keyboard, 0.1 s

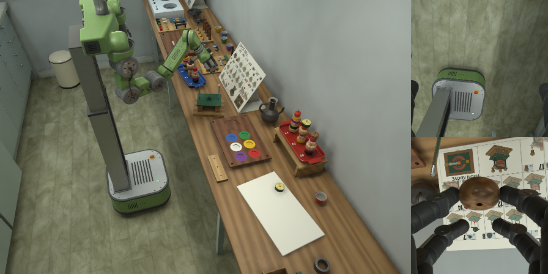R 52 1020 1600, 57 82 7, -13 0 99, 35, tips 18 -25 147, 18 26 147, -18 21 146, -18 -19 146. L -658 1133 2229, 0 100 0, 93 0 38, 126, tips 18 74 147, 18 -74 147, -18 -74 147, -18 74 147. Base. Camera 2141, 0 71 70, 100 0 0

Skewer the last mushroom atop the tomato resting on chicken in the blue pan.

R> x15 B -2 18 0.0
